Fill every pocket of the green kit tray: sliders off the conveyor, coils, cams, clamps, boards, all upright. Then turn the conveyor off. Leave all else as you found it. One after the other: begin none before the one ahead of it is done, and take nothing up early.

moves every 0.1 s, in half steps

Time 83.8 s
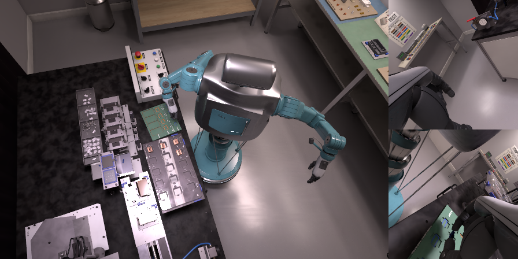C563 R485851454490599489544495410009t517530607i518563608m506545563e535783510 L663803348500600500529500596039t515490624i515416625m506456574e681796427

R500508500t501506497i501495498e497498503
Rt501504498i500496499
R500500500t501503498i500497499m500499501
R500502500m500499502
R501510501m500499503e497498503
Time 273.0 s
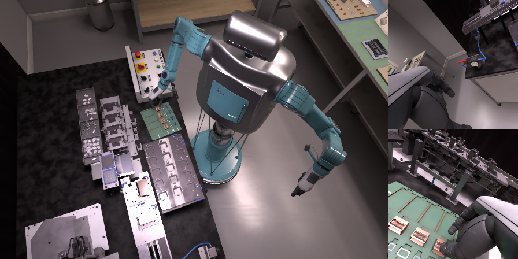C563 R461848469508597477406500465009t515530624i515564625m506544574e499749536 L627767322500600500558500582039t515490624i515416625m506456574e673760390

R489454529
R488452534e488444522
R491468528
R494486517
R497496508
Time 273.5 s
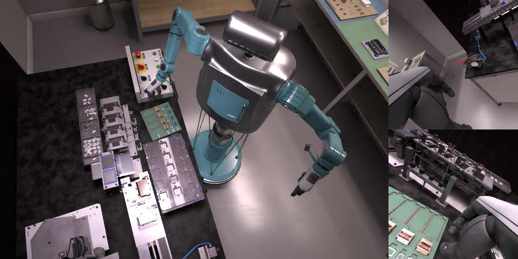C563 R458838476509597477406500465009t515530624i515564625m506544574e497738540 L627767322500600500558500582039t515490624i515416625m506456574e673760390

hold
hold
hold
R499484496500504500500t500505500i500496500e521502505
R493466487500508500500e546508509
R480454467501514499500i500496500e524510502
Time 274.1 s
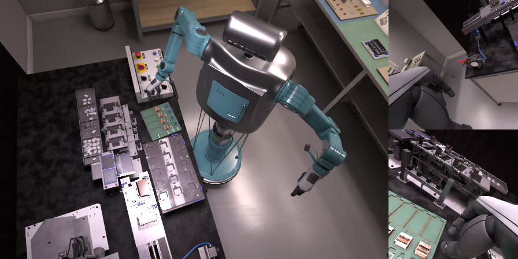C563 R457835475508597476405500468005t515533624i515562625m506544574e502739541 L627767322500600500558500582039t515490624i515416625m506456574e673760390

R468448445501518499500t500503499i500496499e485512492
R457444431500522500500t501511496i502489496m500500497e457516483
R451444425501524501500t500501500i500498500m500500501e444522476
R446442422501522501500t501506498i501494498m500500499e433528464
R443444425501520501500t501511496i502489496m500500497e426526457
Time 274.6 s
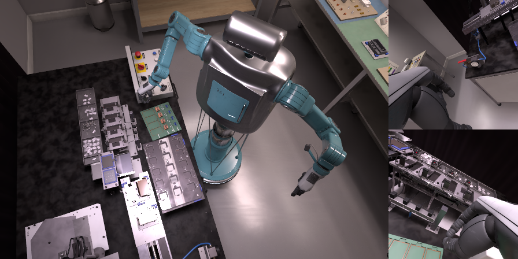C563 R446820458503597476401500487000t516539623i516555624m506543574e491744536 L627767322500600500558500582039t515490624i515416625m506456574e673760390

R437444427500514500500t499496502i499504502m500500501
R433444431501510499500t499496501i499504501m500500501
R428444435t500494502i499506502m500500502
R425442441501500501500m500500501e422480449
R421444445501494501500t500498501e426464454
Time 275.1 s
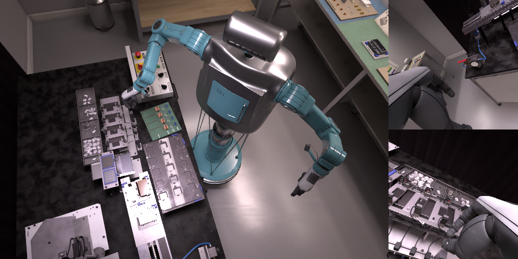C563 R430807441502597477400501495000t515536624i516557625m506544574e470745522 L627767322500600500558500582039t515490624i515416625m506456574e673760390

R418446451500488500500
R412448456500482500500
R409448462500478500500
R406448467501472501500
R405448472501468501500
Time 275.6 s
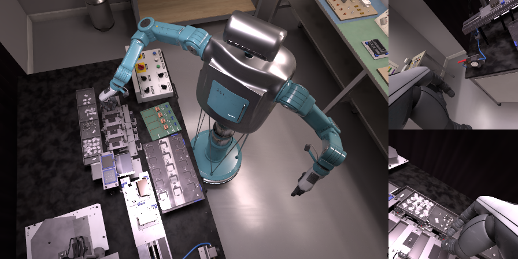C563 R405791428506598479403501477001t515535624i516558626m506543574e456734511 L627767322500600500558500582039t515490624i515416625m506456574e673760390

R403452479500466500500
R404456483500464500500
R411462484500464503500
R421468489500468503500
R439482491500474503500
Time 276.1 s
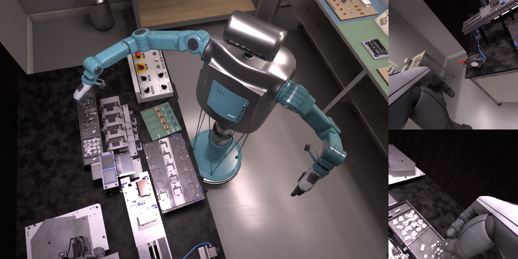C563 R381780424512598482414501449001t515535624i516558626m506543574e449738494 L627767322500600500558500582039t515490624i515416625m506456574e673760390

R459492494501482501500
R479498498501490501500
hold
hold
R499500501
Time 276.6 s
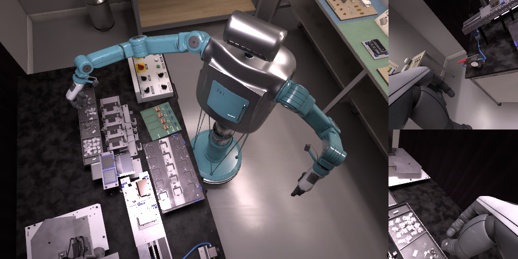C563 R375779423513598484419501441001t515535624i516558626m506543574e447738486 L627767322500600500558500582039t515490624i515416625m506456574e673760390

hold
B500500502
B501500511
B502501528
B503501542
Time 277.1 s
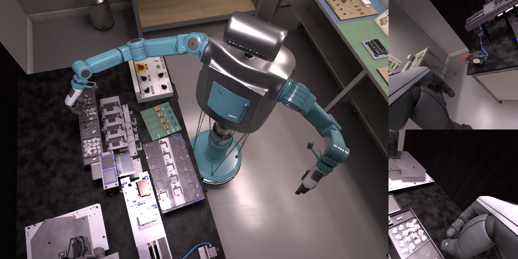C563 R376779415513598484422500438001t515535624i516558626m506543574e445738481 L631767324500600500554500584039t515490624i515416625m506456574e674760394

B504501546
B504501540
B502500524
hold
hold
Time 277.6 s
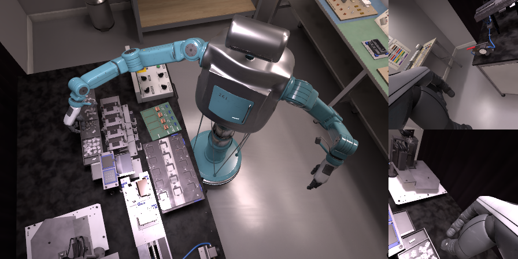C563 R380779391515598486429501429001t515535624i516558626m506543574e441738465 L644767331499600500544501590039t515490624i515416625m506456574e679760405

hold
hold
hold
hold
hold
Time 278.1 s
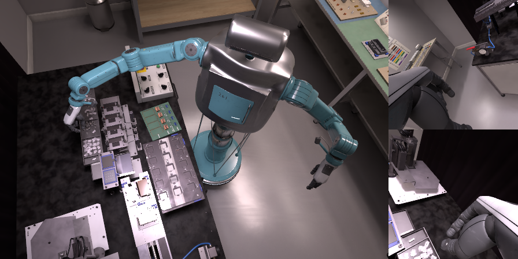C563 R380779392515598486429501429001t515535624i516558626m506543574e441738465 L644767331500600500544500590039t515490624i515416625m506456574e679760405

R500504500 L500504500
R500514500e500518497 L500514500e500514500
R500528500e502538496 L500528500e499528499
R501544499e502550496 L499540499e496540498
R499552499e502552496 L499550499e493544504
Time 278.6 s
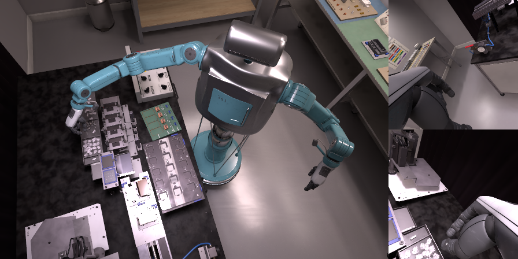C563 R380787391515598486429501429001t515535624i516558626m506543574e442745464 L644774330500600500544500590039t515490624i515416625m506456574e678765405

R500550500e500552497 L500552500e494546505
R500548500e499550499 L500548500e496544501
R500544500e499548499 L500542500e497542500
R500540500e499546499 L500540500e497542500
R500540500e497544500 L500540500e496540498
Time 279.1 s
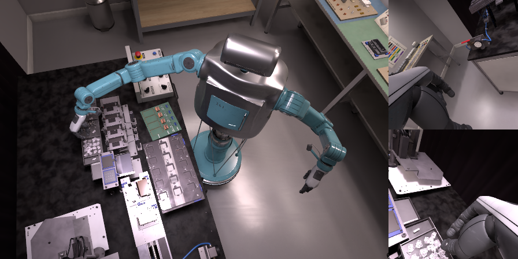C563 R380799391515598486429501429001t515535624i516558626m506543574e442758464 L644786331500600500544500590039t515490624i515416625m506456574e677777406

R500540500e497544500 L500540500e497540497
R500542500e497546500 L500542500e497542500
R500542500e497548500 L500544500e496542501
R500542500e497546500 L500542500e496542501
R500534500e497544500 L501536501e497538497
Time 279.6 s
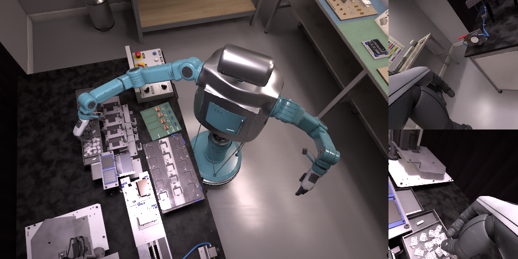C563 R380810391515598486429501429001t515535624i516558626m506543574e441771465 L644797330500600500544501590039t515490624i515416625m506456574e676789407

R500522500e496538501 L501524501e500532494
Re499520501
hold
hold
hold
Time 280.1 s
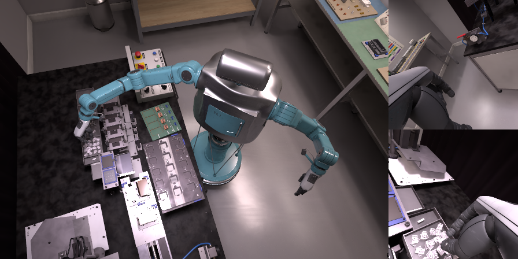C563 R380812392515598486429500430001t515535624i516558626m506543574e441776465 L644799331500600500544501590039t515490624i515416625m506456574e676793406

R500502500
R501502499
R502504493500494500500
R502506484500486500500
R505510476500478500500
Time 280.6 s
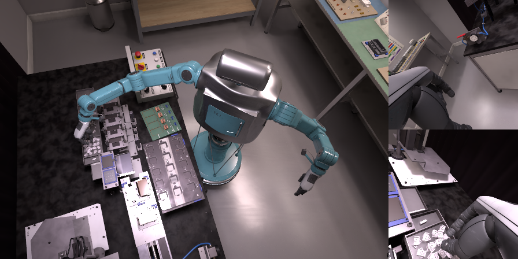C563 R380812389516598487434500425001t515535624i516558626m506543574e441776463 L644799331500600500544500590039t515490624i515416625m506456574e676793406

R508512471500474500500
R505510473500476500500
R502508479500482500500
R503504489
R502502496
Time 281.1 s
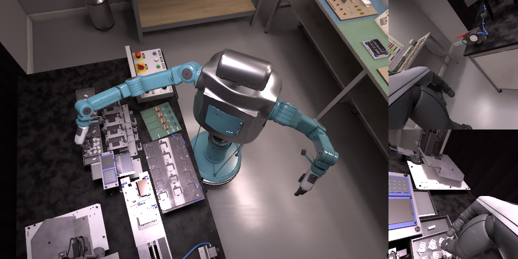C563 R382815384518598489447501415001t515535624i516558626m506543574e440776454 L644799331500600500544500590039t515490624i515416625m506456574e676793406

hold
hold
R512518492499498501500
R523534487
R522542488
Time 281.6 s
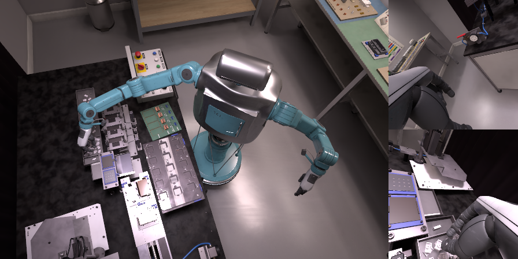C563 R384819382517598489447500415001t515535624i516558626m506543574e441778455 L644799331500600500544500590039t515490624i515416625m506456574e676793406

R514540492
R507532496
R501520499
R500512500
R500508500
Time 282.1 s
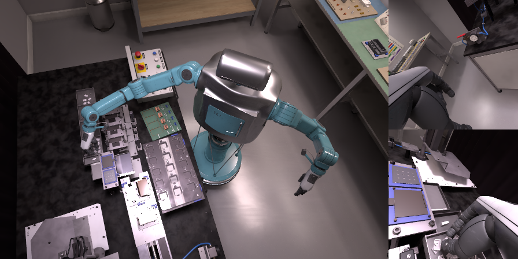C563 R386825382517598489447500415001t515535624i516558626m506543574e443781455 L644799331500600500544500590039t515490624i515416625m506456574e676793406

hold
hold
Rt500503500i500497500
Rt500505500i500495500
Rt500505500i501495500
Rt500506500i501494500
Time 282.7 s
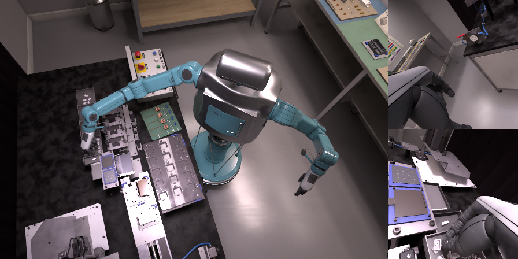C563 R386825382517598489447500415000t515538625i516555626m506543574e443781454 L644799331500600500544500590039t515490624i515416625m506456574e676793406

Rt500501499i500497499
Rt500505498i500495498m500500498
Ri501495498m500500497
Rm500500497
Rm500500497
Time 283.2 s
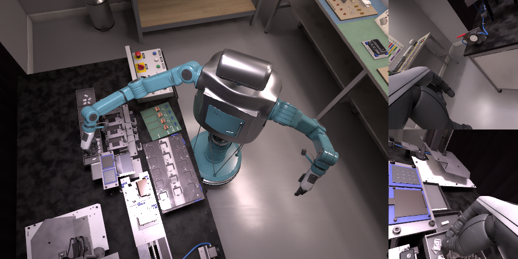C563 R386825382517598489447500415000t515539624i517553626m506543572e443781454 L644799331500600500544500590039t515490624i515416625m506456574e676793406

hold
hold
R500498500m500500498
R500492500
R500484500
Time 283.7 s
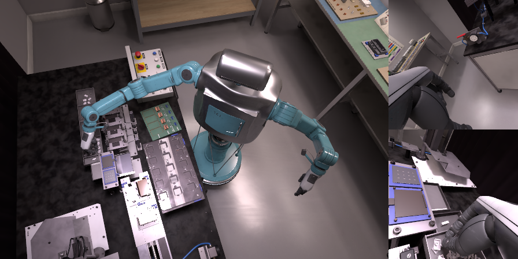C563 R386825382517598489447500415000t515539624i517553626m506544568e443781455 L644799331500600500544500590039t515490624i515416625m506456574e676793406

R500478500
R500468500
R500458500499498499500
R507446499499492499500
R521438499500486500500
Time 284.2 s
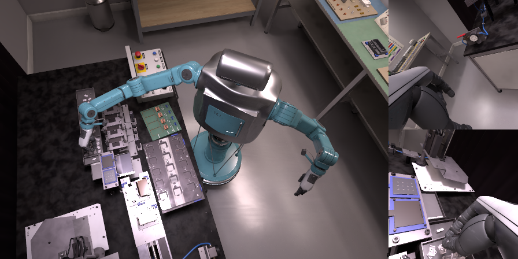C563 R387815382518598489449499414000t515539624i517553626m506544568e441778456 L644799331500600500544500590039t515490624i515416625m506456574e676793406

R549438503500478500500
R579448505500472500500
R599468509501470499500
R609488511500470497500
R610504515500470497500
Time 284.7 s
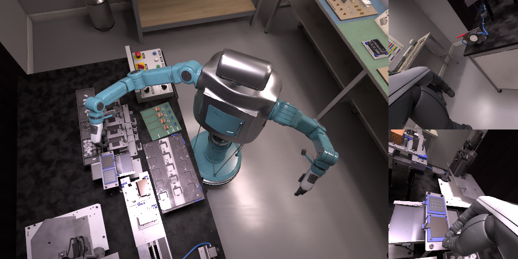C563 R407804383519598494471499404000t515539624i517553626m506544568e442777467 L644799331500600500544500590039t515490624i515416625m506456574e676793406

R608514519500470497500
R607520526500470497500
R605526530500470497500
R601530537500470500500
R598534540500470497500
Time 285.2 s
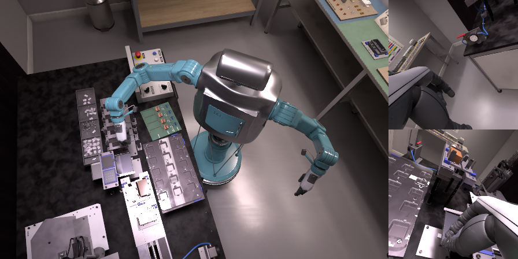C563 R435809391520598499498500400000t515539624i517553626m506544568e447781480 L644799331500600500544500590039t515490624i515416625m506456574e676793406

R593538547500470497500
R590540552501470499500
R587542558501470499500
R582544561500472497500
R577546565500476497500
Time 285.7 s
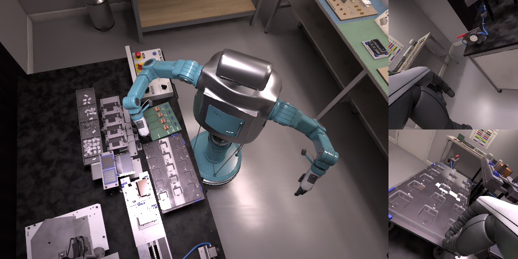C563 R457819404520598504522500403000t515539624i517553626m506544568e459787493 L644799331500600500544500590039t515490624i515416625m506456574e676793406

R573548569500480500500
R570550572500488500500
R566552573
R560554575
R556556574
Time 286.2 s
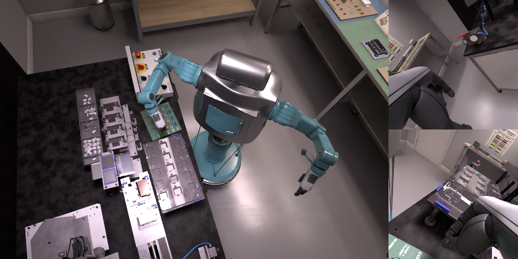C563 R477834425520598506534499406000t515539624i517553626m506544568e481789510 L644799331500600500544501590039t515490624i515416625m506456574e676793406

R550558568
R542558559
R528554539
R514544520e525506501
R504524507e510508496
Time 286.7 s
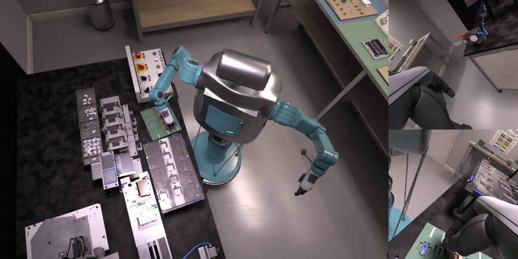C563 R486848438520598506534499406000t515539624i517553626m506544568e498787518 L644799331500600500544500590039t515490624i515416625m506456574e676793406

R501508501e503504497
Re499500499
hold
R499500499503500500500
R499504499507498496500
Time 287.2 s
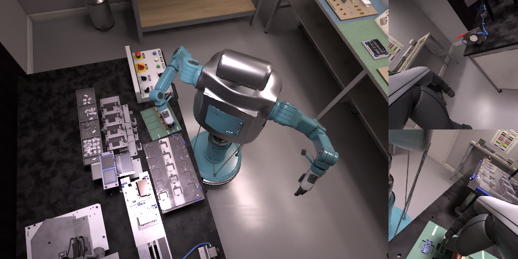C563 R487849438520598506534499406000t515539624i517553626m506544568e498787518 L644799331500600500544500590039t515490624i515416625m506456574e676793406

R496508498512498492500
R494512497516500491500
R494514497520500489500
R494514497516500491500
R496514498510500493500
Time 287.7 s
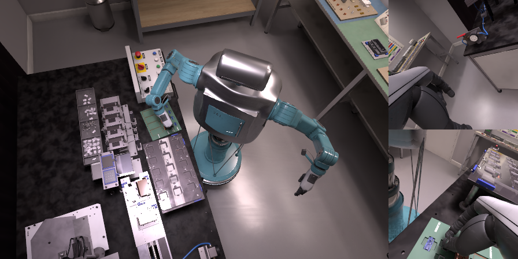C563 R486852438528594520535510407000t515539624i517553626m506544568e489790513 L644799331500600500544500590039t515490624i515416625m506456574e676793406

R500514500
R501512499501500499500
R500510500
R500506500
R499504499
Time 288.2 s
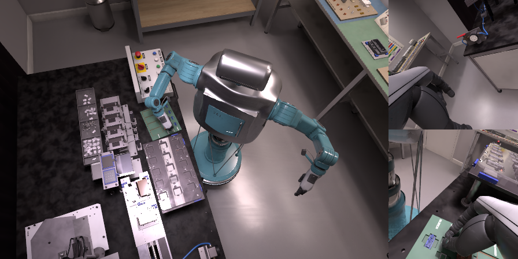C563 R486855438529593523535512407000t515539624i517553626m506544568e488791512 L644799331500600500544500590039t515490624i515416625m506456574e676793406

R500502497
R499500496
hold
R499502499
hold
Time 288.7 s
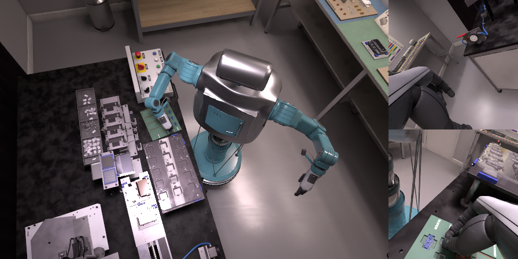C563 R485855437529593523535512407000t515539625i517553626m506544568e487792511 L644799331500600500544500590039t515490624i515416625m506456574e676793406

R500502500
hold
hold
hold
R500500500500502500500t501504499i500497499m500500501
Rt501500500i500501500m500500503
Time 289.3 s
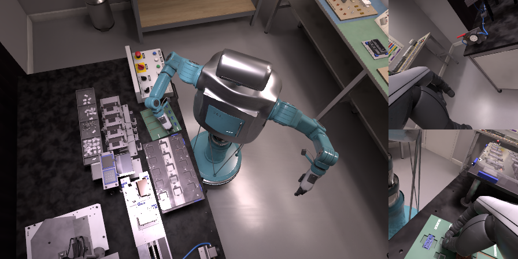C563 R486856437529593522534512407000t515539625i517553626m506543569e488792511 L644799331500600500544500590039t515490624i515416625m506456574e676793406

R500496500t500495500i499506500m500500505
R500490500t500494500i499508500m500500505
R500482500
R500474500500502500500t500499500i499501500
R493462498500508500500t500501500i500499500
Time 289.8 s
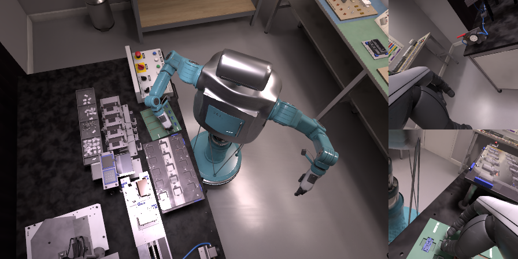C563 R485851437530593522533512406003t515533625i516560625m506543574e487791512 L644799331500600500544500590039t515490624i515416625m506456574e676793406

R483452494499516501500
R465446486499526501500e508496506
R448442480497534500500
R439442475496538501500
R434446474497538503500
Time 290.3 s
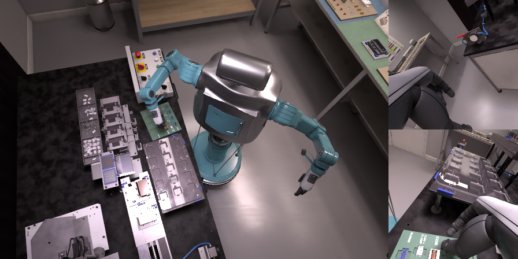C563 R473836432533594511506509401002t515534625i516559625m506543574e488789513 L644799331500600500544500590039t515490624i515416625m506456574e676793406

R432448471498538504500
R429450471498538504500
R429452471498540504500
R429454471498540504500
R427456469498538504500
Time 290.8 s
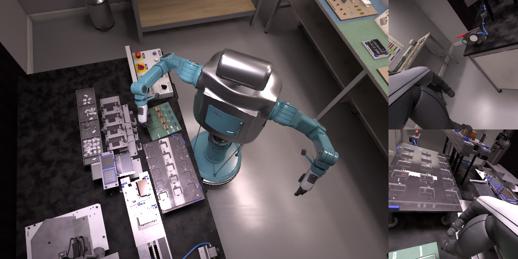C563 R454823423532595498470508405002t515534625i516559625m506543574e481791509 L644799331500600500544500590039t515490624i515416625m506456574e676793406

R426458468498538504500
R426460468498540504500
R426460468498540504500
R426462468498538504500
R425464469500538506500
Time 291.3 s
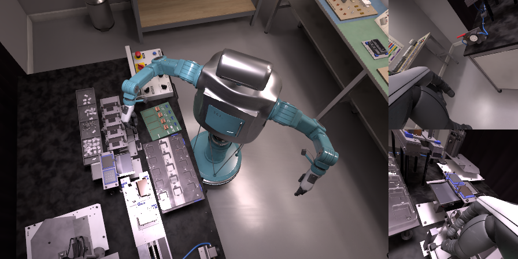C563 R434812414526596487438506422002t515534625i516559625m506543574e469790502 L644799331500600500544500590039t515490624i515416625m506456574e676793406

R423466468501540504500
R425466466501540504500
R423470465500538506500
R423472465500538506500
R422476466501540504500
